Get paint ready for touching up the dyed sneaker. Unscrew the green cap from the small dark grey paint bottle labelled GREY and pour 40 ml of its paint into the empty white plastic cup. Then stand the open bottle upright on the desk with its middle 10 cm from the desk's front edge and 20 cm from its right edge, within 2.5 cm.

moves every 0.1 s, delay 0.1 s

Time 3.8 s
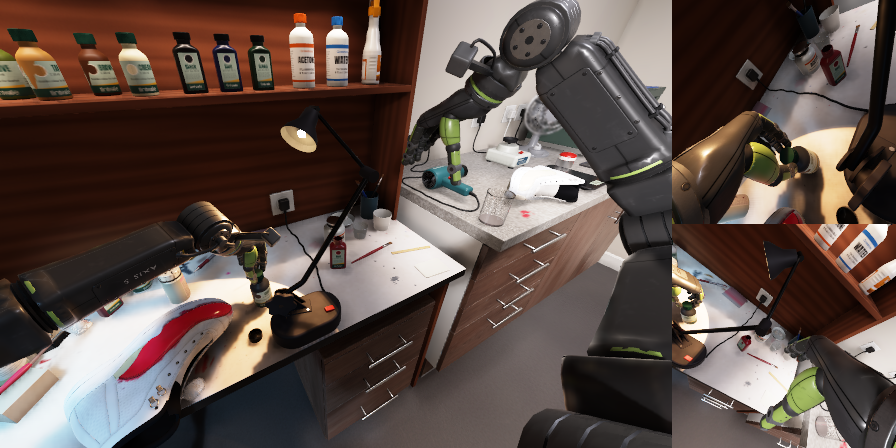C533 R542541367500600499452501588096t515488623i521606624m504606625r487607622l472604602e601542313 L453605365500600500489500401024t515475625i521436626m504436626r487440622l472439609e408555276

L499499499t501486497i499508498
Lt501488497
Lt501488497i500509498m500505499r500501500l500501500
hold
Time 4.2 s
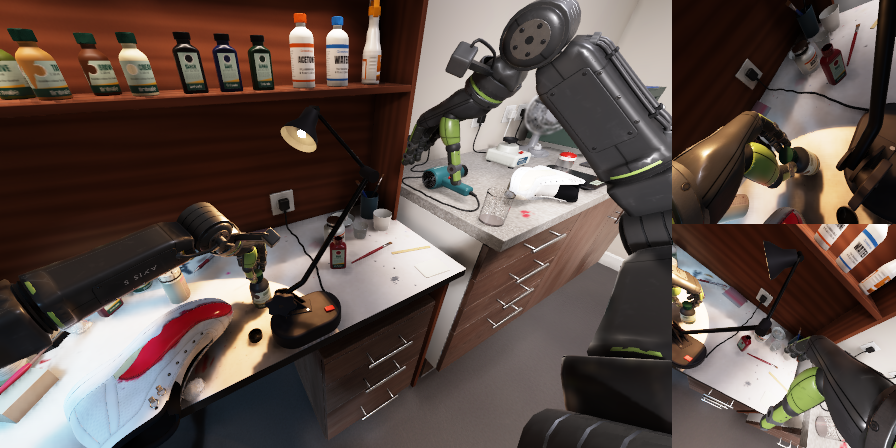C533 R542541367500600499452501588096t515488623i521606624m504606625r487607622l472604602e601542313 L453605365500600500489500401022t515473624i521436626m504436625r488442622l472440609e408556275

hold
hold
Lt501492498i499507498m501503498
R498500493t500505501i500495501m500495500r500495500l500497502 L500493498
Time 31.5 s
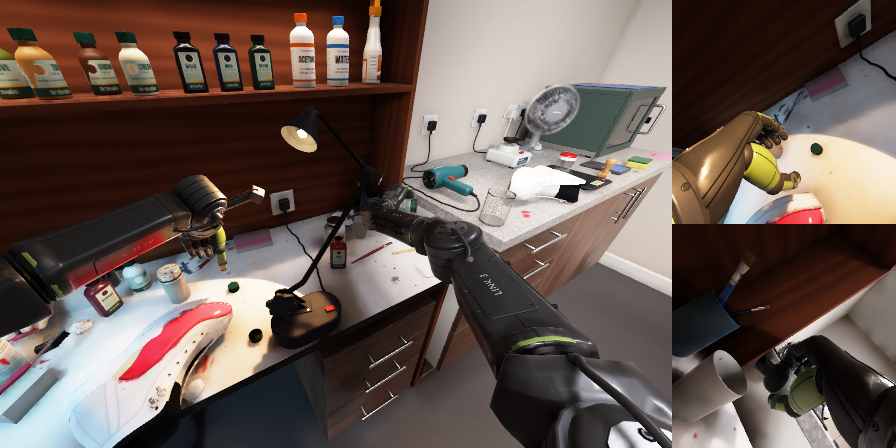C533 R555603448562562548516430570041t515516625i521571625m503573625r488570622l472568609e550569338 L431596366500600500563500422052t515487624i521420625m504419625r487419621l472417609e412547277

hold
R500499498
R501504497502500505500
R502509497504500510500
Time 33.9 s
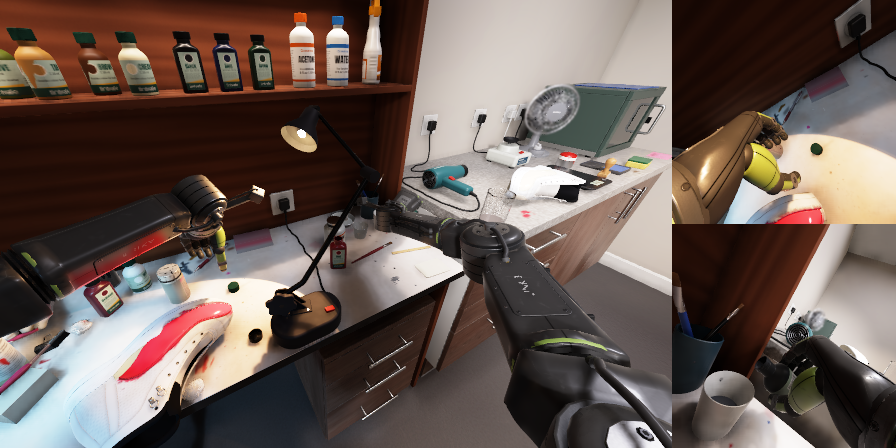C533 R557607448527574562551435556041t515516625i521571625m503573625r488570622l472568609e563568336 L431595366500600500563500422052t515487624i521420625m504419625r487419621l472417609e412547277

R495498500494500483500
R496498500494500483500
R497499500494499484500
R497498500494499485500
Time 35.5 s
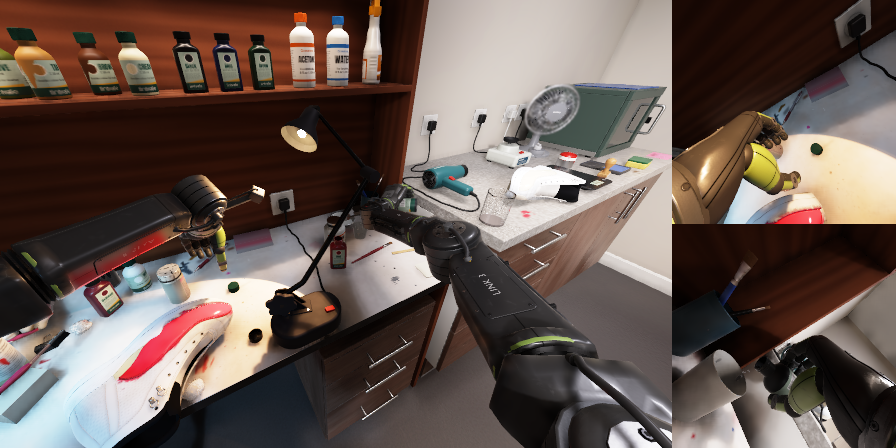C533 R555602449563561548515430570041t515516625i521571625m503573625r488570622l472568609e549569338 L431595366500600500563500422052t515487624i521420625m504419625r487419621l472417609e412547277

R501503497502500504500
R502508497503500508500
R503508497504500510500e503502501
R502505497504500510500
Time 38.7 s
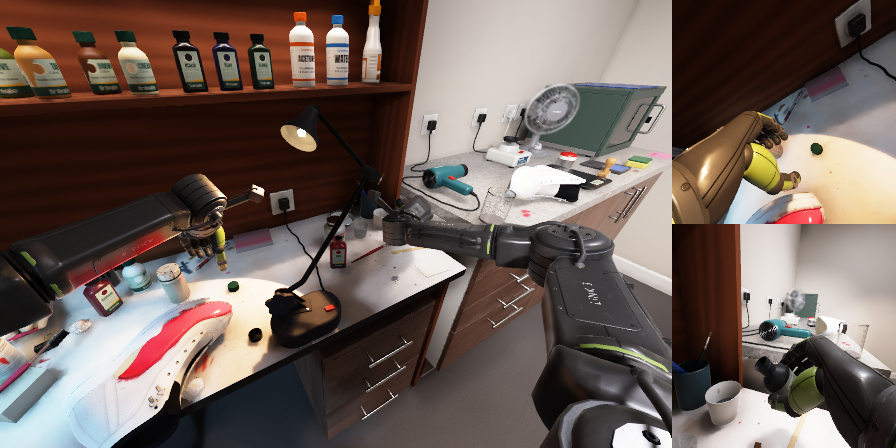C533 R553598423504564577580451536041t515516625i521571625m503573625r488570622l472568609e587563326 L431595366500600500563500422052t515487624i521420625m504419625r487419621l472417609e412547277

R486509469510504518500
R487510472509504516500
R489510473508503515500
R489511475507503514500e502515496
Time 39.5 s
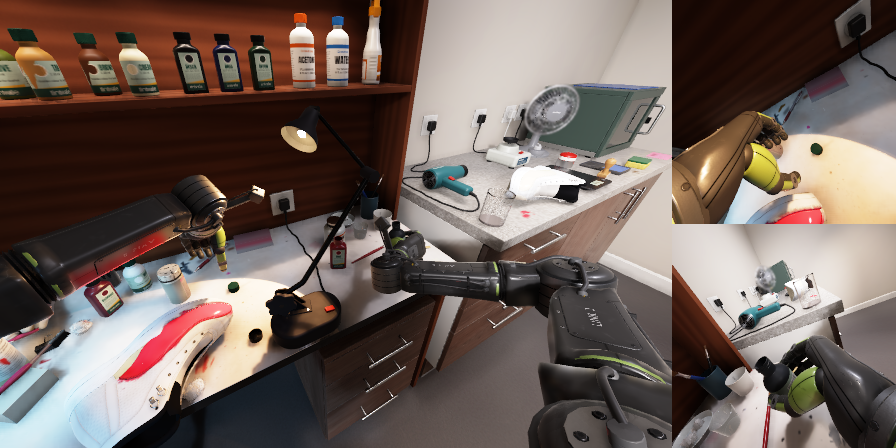C533 R542608400487539591598488519041t515516625i521571625m503573625r488570622l472568609e591582319 L431596367500600500563500422052t515487624i521420625m504419625r487419621l472417609e412548277

R498513488505502508500e498537483
R499513493504502506500e496532485
R500511497503501504500e496523488
R500508498e497513493
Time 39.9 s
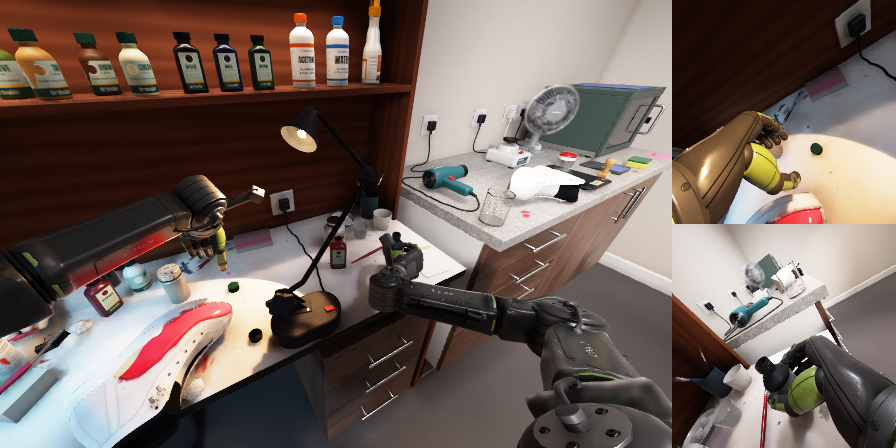C533 R542613396486533593599497516041t515516625i521571625m503573625r488570622l472568609e590594314 L431595367500600500563500422052t515487624i521420625m504419625r487419621l472417609e412548277

R500505498e498508496
R499504499e498507497
R499502499e498505498
hold
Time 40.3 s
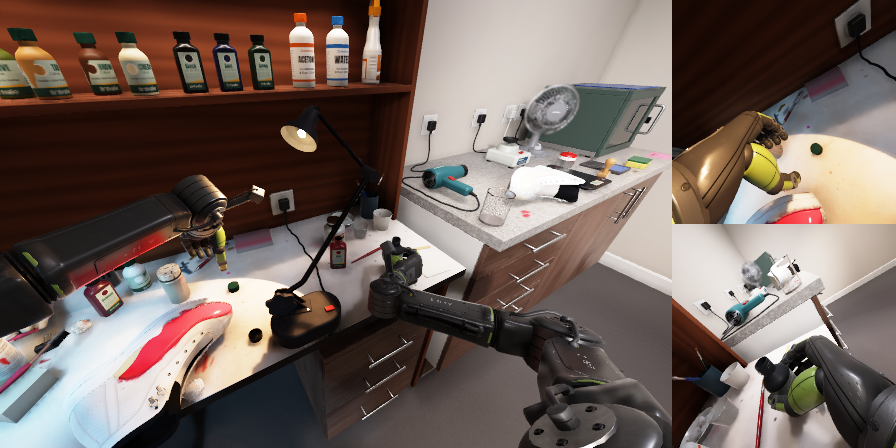C533 R542617396486532594599499516041t515516625i521571625m503573625r488570622l472568609e589598311 L431595367500600500563500422052t515487624i521420625m504419625r487419621l472417609e412548277

hold
hold
Rt500508499i500496499m500498499r500499500
Rt500501500i500499500m500499500r500499500
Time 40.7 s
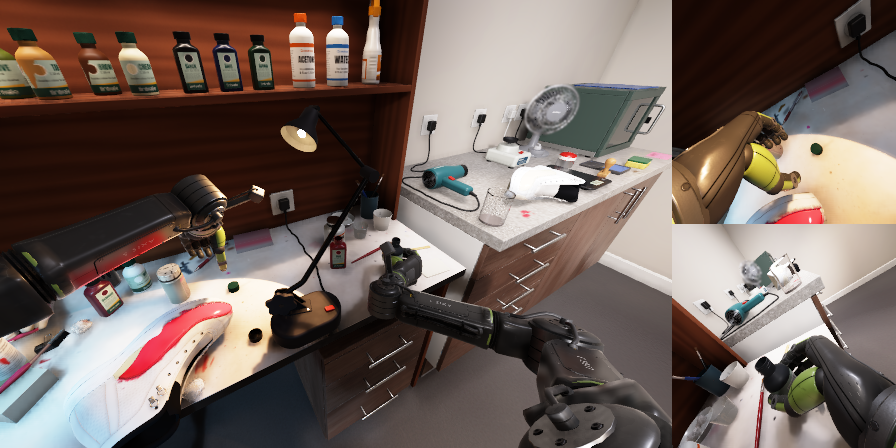C533 R542617396486532594599499516041t515516625i521571625m503573625r488570622l472568609e589599311 L431595367500600500563500422052t515487624i521420625m504419625r487419621l472417609e412548277

Rt500498500i500502500m500502500r500502500l500502500
Rt500496500i500504500m500504500r500505500l500505500
Rt500491500i500513500m500511500r500514500l500516500
Rt500486499i500518500m500517500r500516500l499523498
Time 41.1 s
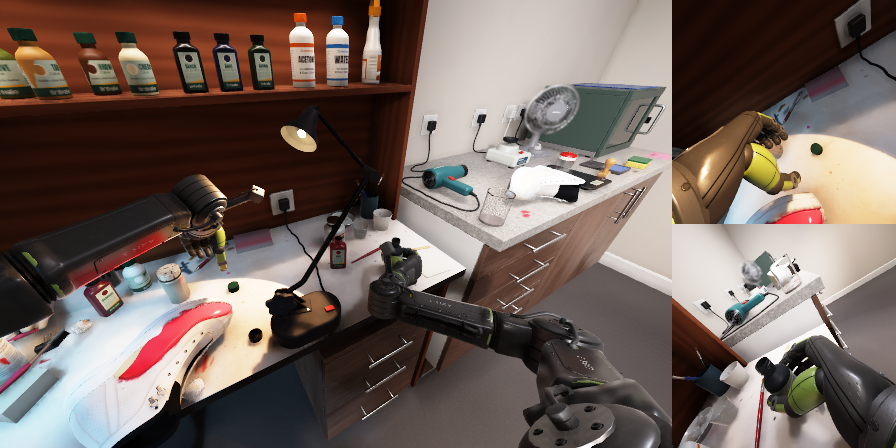C533 R542617396486532594599499516048t515513625i521575625m503576625r488574622l472572609e589599311 L431595367500600500563500422052t515487624i521420625m504419625r487419621l472417609e412548277

Rt500490500r500514500l500518498
Rt500496500r500509500
hold
hold
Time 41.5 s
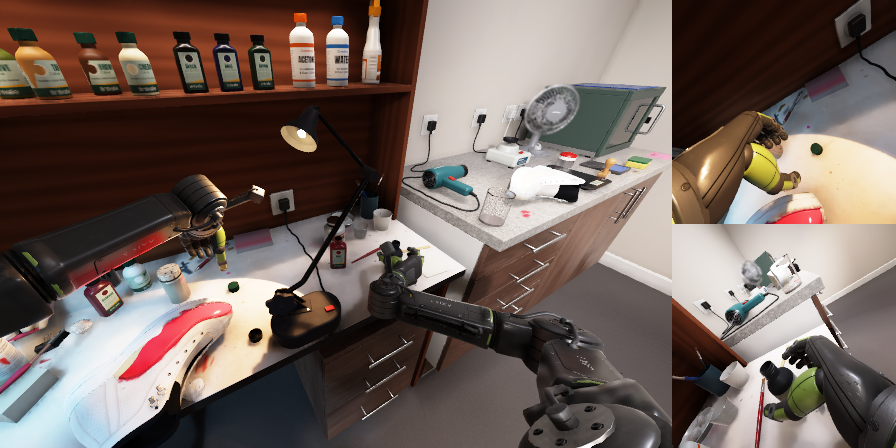C533 R542617396486532594599499516075t515501625i521591625m503591625r487591622l472593608e589599311 L431595367500600500563500422052t515487624i521420625m504419625r487419621l472417609e412548277

Rm501500500
hold
hold
hold
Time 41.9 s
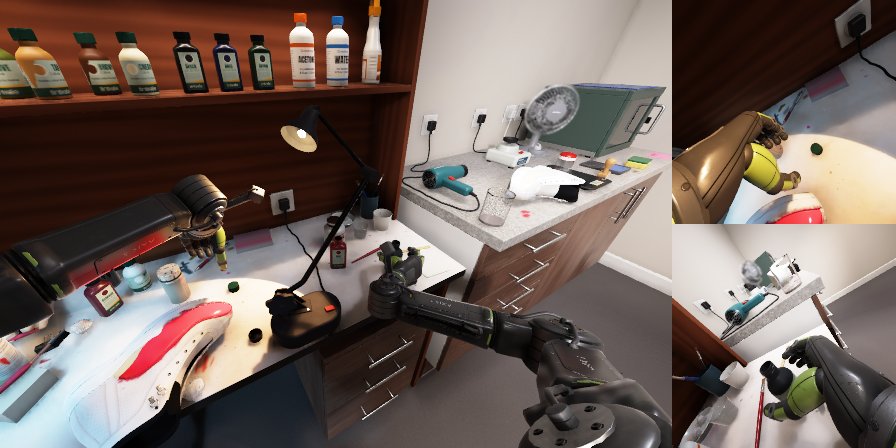C533 R542617396486532594599499516075t515502625i521591625m504591625r487592622l472593608e589599311 L431595367500600500563500422052t515487624i521420625m504419625r487419621l472417609e412548277

R500497496
R501494489e503505493
R502491482e505509487
R503488476e506510484
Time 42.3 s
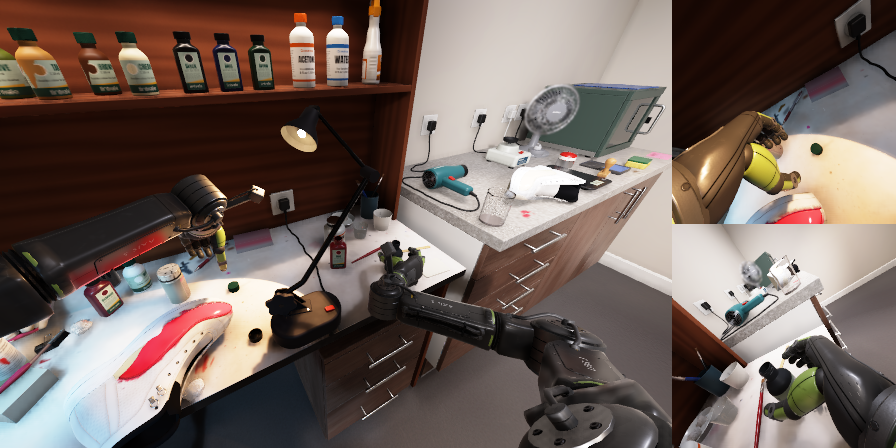C533 R542616394486532594599499516075t515502625i521591625m504591625r487592622l472593608e590599310 L431595367500600500563500422052t515487624i521420625m504419625r487419621l472417609e412548277

R503481472e507510483
R503473470e505512483
R503468473e501514484
R502468479e496514488
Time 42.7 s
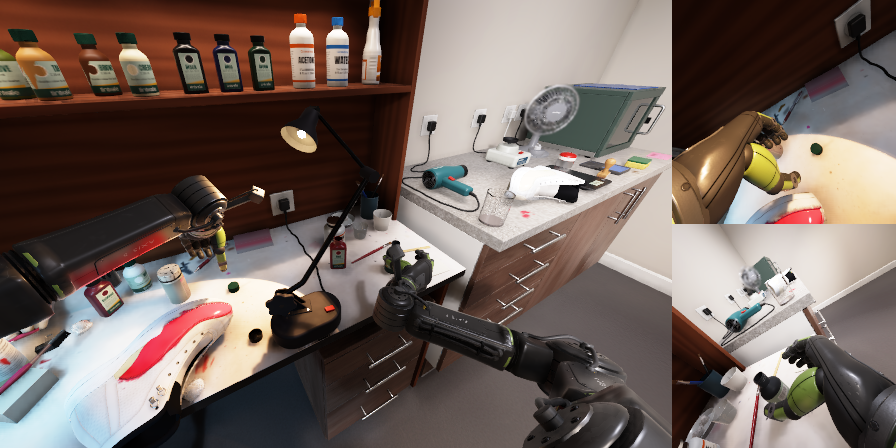C533 R544607381485533593599499516075t515502625i521591625m504591625r487592622l472593608e593605301 L431596367500600500563500422052t515487624i521420625m504419625r487419621l472417609e412548277

R501472485e493513492
R501478488501501499500e492512494
R501485492e494509496
R500493496501500500500
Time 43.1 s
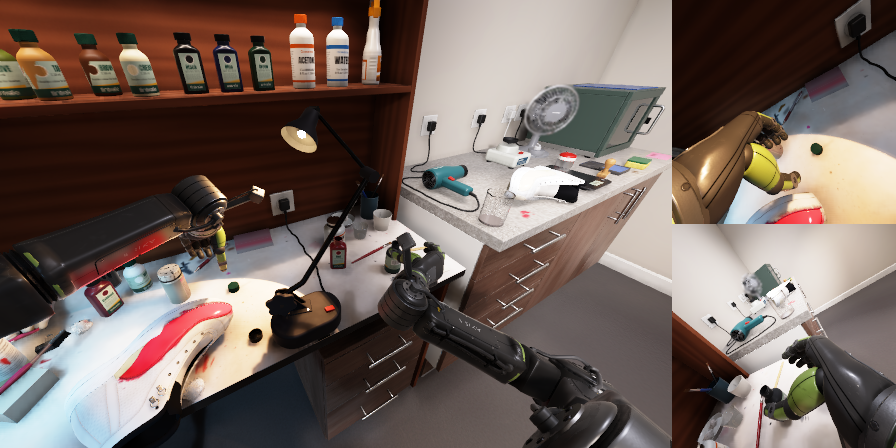C532 R544597375486533593599498515075t515502625i521591625m504591625r487592622l472593608e590610298 L431596367500600500563500422052t515487624i521420625m504419625r487419621l472417609e412548277

hold
hold
hold
hold
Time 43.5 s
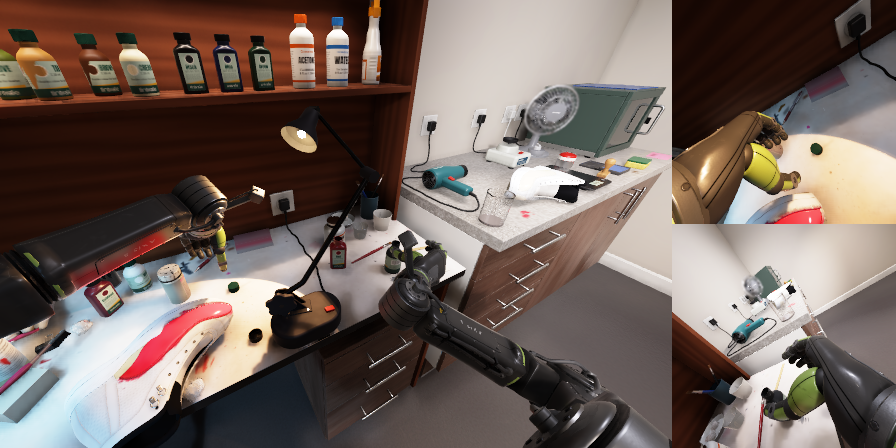C532 R544596375486532594599499516075t515502625i521591625m504591625r487592622l472593608e590611298 L431596367500600500563500422052t515487624i521420625m504419625r487419621l472417609e412548277

hold
R500499499
hold
hold
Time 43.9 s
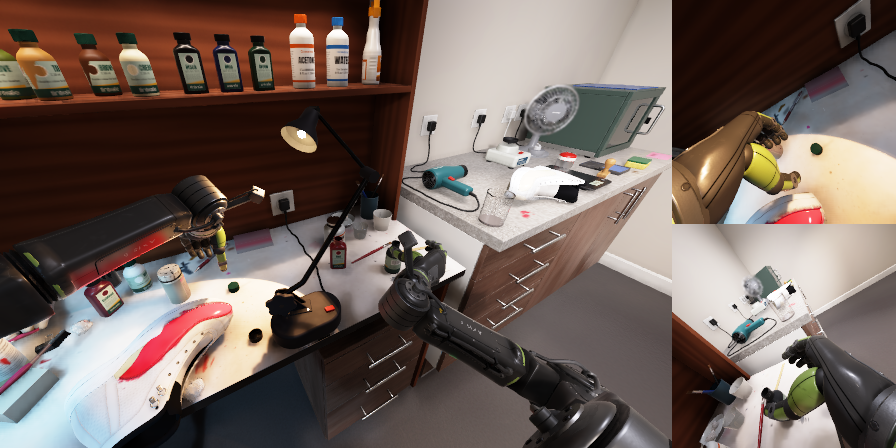C532 R544596375486532594599499516075t515502625i521591625m504591625r487592622l472593608e590611298 L431596367500600500563500422052t515487624i521420625m504419625r487419621l472417609e412548277

hold
hold
hold
hold
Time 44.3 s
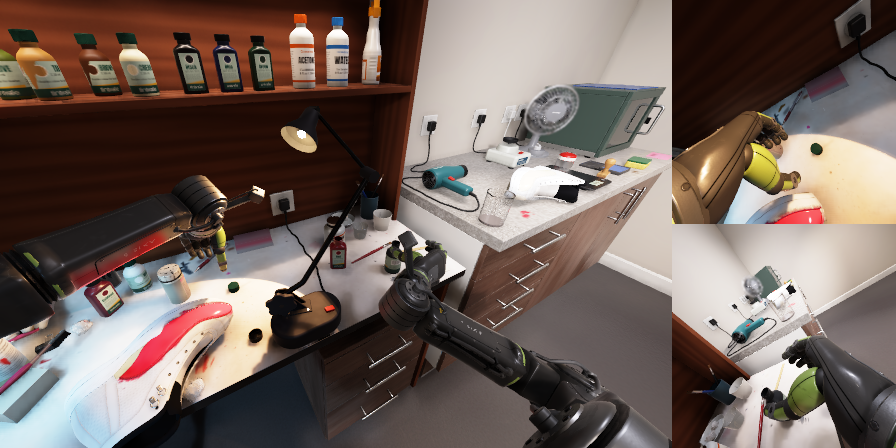C532 R544596375486532594599499516075t515502625i521591625m504591625r487592622l472593608e590611298 L431596367500600500563500422052t515487624i521420625m504419625r487419621l472417609e412548277

hold
hold
hold
hold
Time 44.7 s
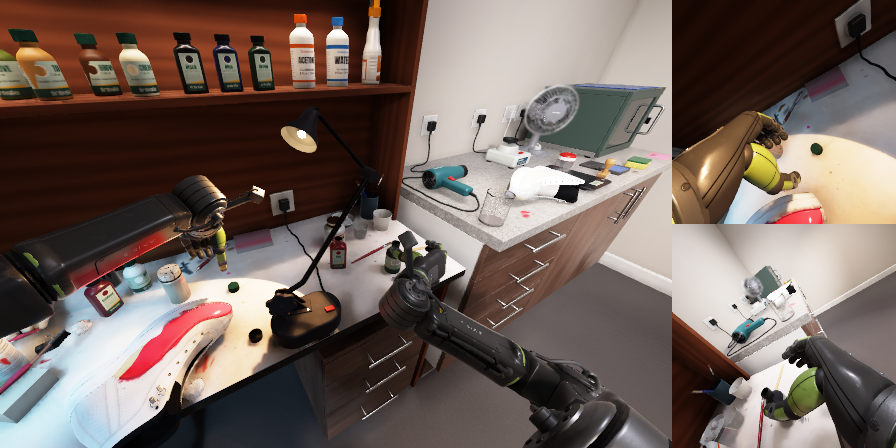C532 R544596375486532594599499516075t515502625i521591625m504591625r487592622l472593608e590611298 L431596367500600500563500422052t515487624i521420625m504419625r487419621l472417609e412548277

hold
hold
hold
hold
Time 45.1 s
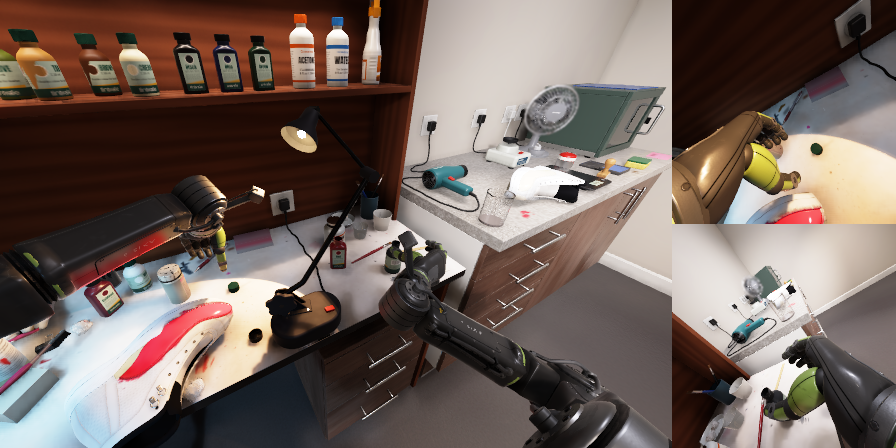C532 R544596375486532594599499516075t515502625i521591625m504591625r487592622l472593608e590611298 L431596367500600500563500422052t515487624i521420625m504419625r487419621l472417609e412548277

hold
hold
hold
hold
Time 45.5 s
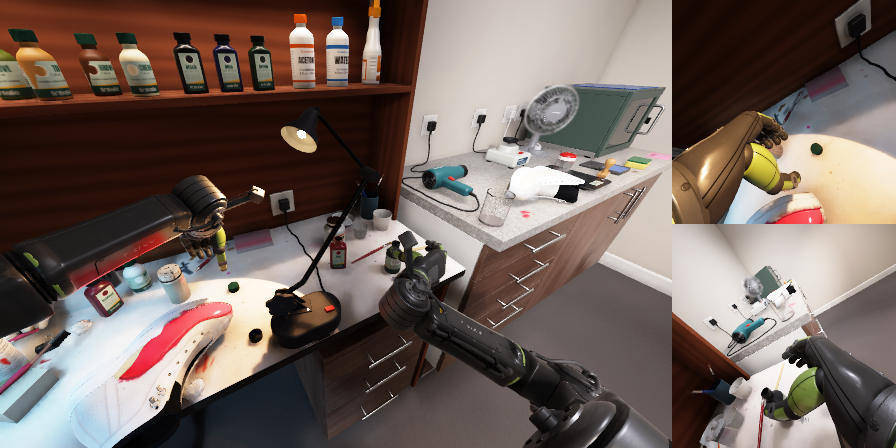C532 R544596375486532594599499516075t515502625i521591625m504591625r487592622l472593608e590611298 L431596367500600500563500422052t515487624i521420625m504419625r487419621l472417609e412548277

done
